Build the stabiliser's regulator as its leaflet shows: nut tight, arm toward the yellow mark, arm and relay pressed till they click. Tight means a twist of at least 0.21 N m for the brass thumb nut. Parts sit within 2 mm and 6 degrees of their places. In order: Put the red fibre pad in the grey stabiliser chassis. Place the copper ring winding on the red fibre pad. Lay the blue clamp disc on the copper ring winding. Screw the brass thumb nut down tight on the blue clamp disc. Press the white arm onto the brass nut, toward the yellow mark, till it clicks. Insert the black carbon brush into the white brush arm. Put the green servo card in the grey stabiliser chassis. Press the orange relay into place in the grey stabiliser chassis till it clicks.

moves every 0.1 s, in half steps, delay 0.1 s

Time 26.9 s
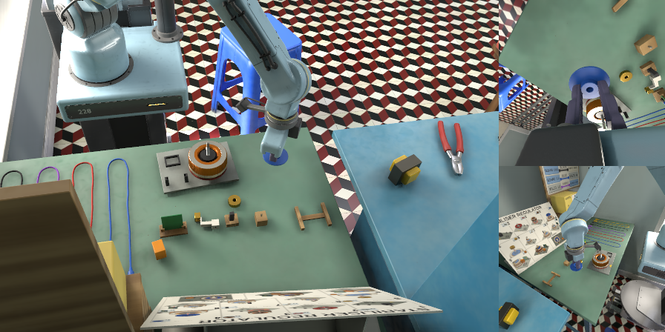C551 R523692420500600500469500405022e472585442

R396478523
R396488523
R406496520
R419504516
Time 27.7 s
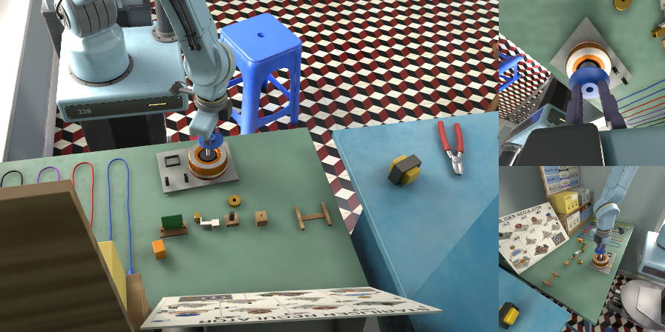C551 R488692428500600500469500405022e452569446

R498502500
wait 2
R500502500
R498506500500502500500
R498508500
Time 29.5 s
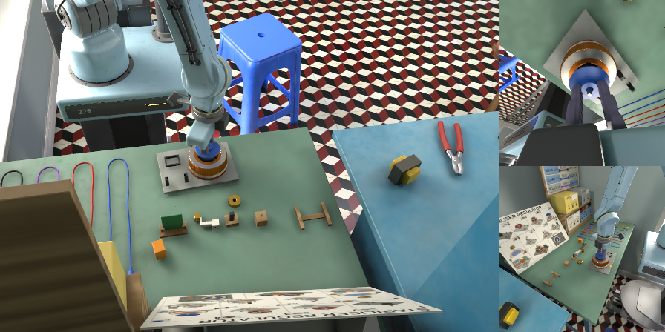C551 R487700428500600500469500405022e458574443

R500512500
R500512500
R500512500
R500510500
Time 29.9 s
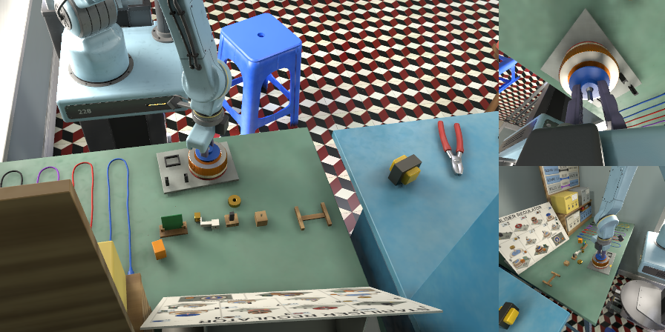C551 R487702428500600500468500405022e460576442

R500510502
hold
R500502500
hold
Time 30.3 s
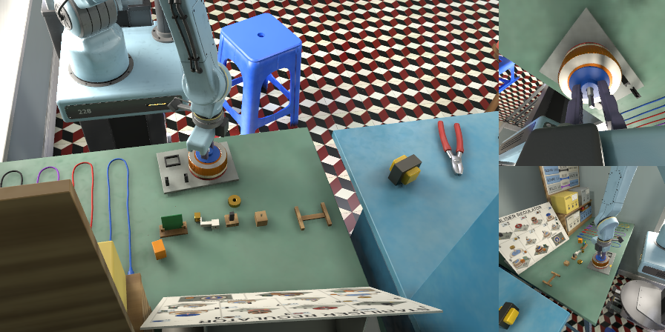C551 R487704428500600500468500405022e461577442

hold
R500500500
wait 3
R500500500500500500514
R500500500500500500512
hold
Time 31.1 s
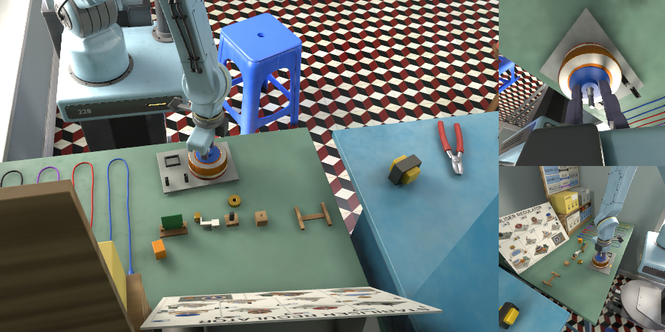C551 R487704428500600500468500405034e461577442

hold
hold
R501500504
R501494506
R501478504
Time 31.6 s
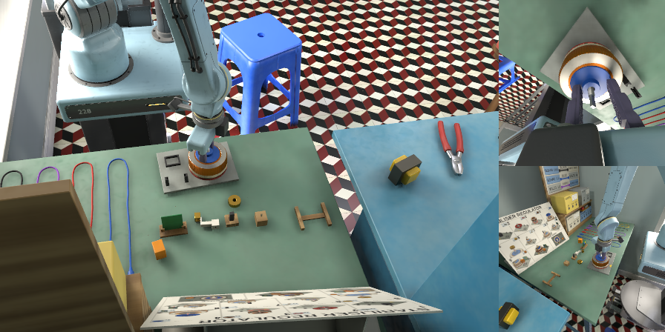C551 R487703429500600500468500405034e461576442

R500460500500498500506
R500442498500494500500
R501426496500486500500
R504412489500476500500
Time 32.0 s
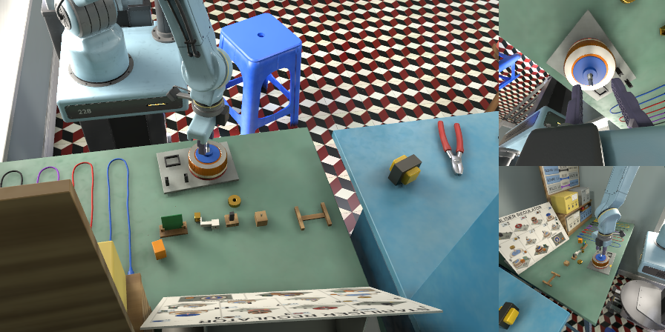C551 R487691428500600500474500404040e452569447

R511408476500464500500
R516424461500448502500
R521458448500436502500
R526502442500432500500
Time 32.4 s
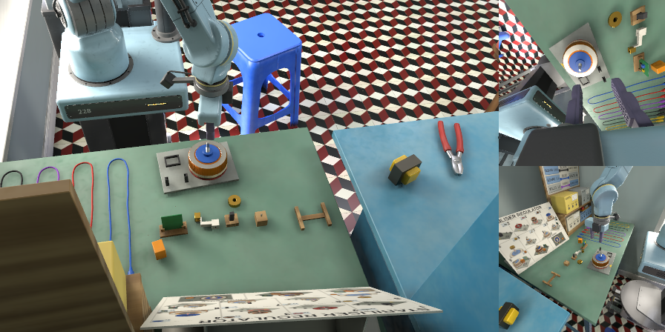C551 R491675421500600499511500401040e442565447

R525538440500432500500
R526570442500434502500
R523588448500438500500
R516590461500450500500
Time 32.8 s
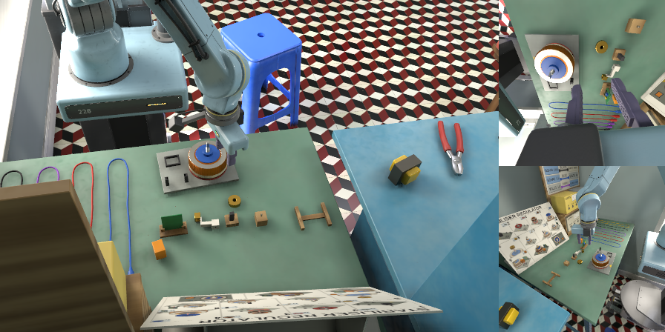C551 R496686409499600500553500415040e445573435

R512586472500460500500
R510576482500470498500
R504566489500478498500
R501552496500486500500
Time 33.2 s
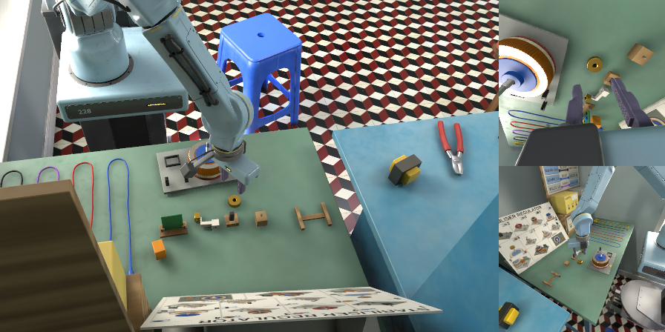C551 R498705403500600500576500434040e452589421

R502542498500490500500
hold
R500504500
hold
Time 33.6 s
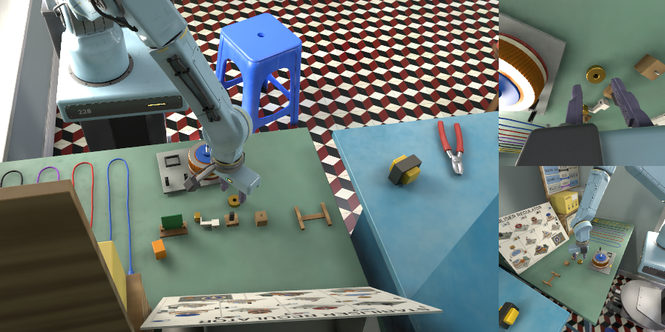C551 R498710403500600500578500438040e454592419

hold
R504514497
R507528495
R506534497
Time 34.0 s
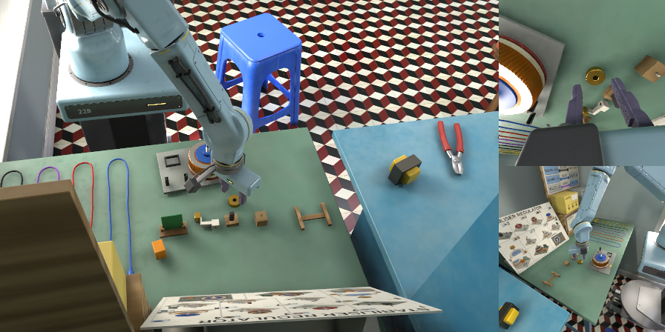C551 R499713403500600500578500438040e456595418

R502530500
R504518497
R507506495
R505500495
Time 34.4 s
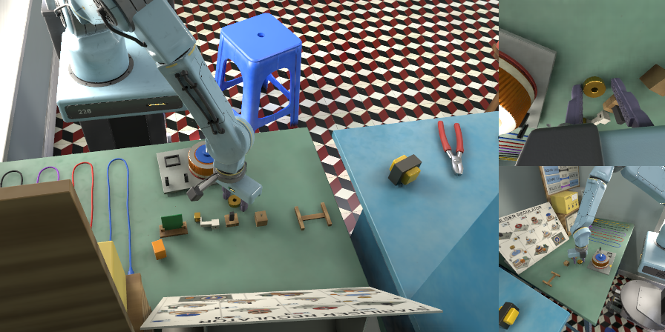C551 R500718402500600500578500438040e458598416

hold
hold
hold
R500500500500500500460
hold
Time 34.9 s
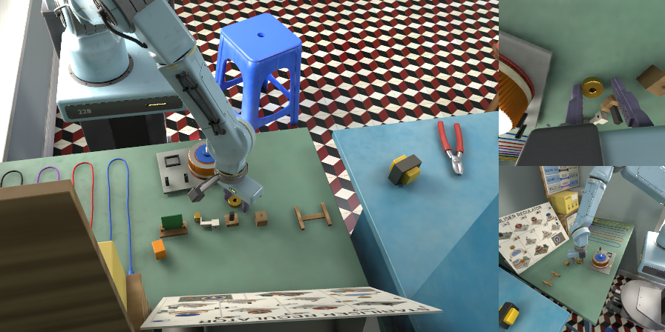C551 R501717402500600500578500438040e458598416

hold
hold
hold
hold
